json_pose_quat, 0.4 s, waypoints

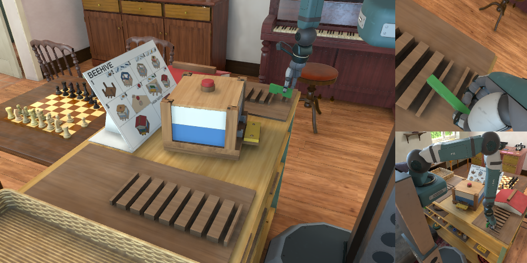R 350 -267 78, 18 51 -84, -8 -84 -53, 5, tips 18 54 118, 23 72 100, 5 75 106. Base. Camera 192 964 611, 35 -77 -53, -91 -42 0
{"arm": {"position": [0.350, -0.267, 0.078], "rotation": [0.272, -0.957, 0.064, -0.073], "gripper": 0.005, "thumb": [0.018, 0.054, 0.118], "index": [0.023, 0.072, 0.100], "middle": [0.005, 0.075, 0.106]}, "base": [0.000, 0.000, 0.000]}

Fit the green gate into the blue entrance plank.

{"arm": {"position": [0.349, -0.263, 0.082], "rotation": [0.259, -0.962, -0.083, -0.024], "gripper": 0.000, "thumb": [0.021, 0.067, 0.110], "index": [0.023, 0.070, 0.100], "middle": [0.004, 0.072, 0.106]}}
